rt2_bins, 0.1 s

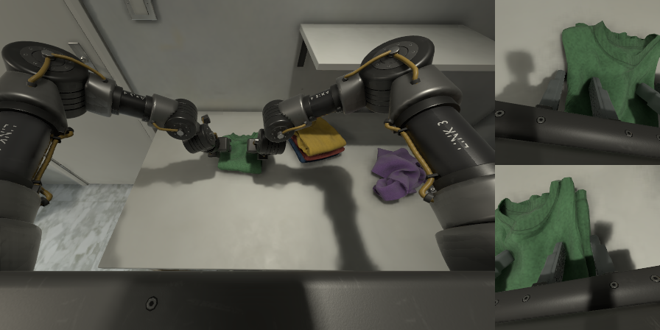R 591 -42 20, 55 12 -83, 3 -99 -12, 36. L 597 96 22, 53 -23 -82, -15 -97 17, 36. Base. Head 0 54. Camera 121 1 573, 58 0 -81, 0 -100 0

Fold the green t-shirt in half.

0 128 129 128 129 128 128 185 128 127 128 125 127 127 182 128 128 128 128 128
